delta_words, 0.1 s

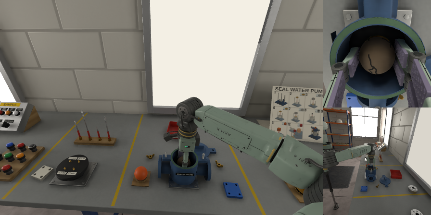R 91 483 423, -1 100 0, 6 0 100, 51. Base. Camera 1366, 0 48 88, 100 0 0

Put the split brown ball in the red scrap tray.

R up 22 close 2
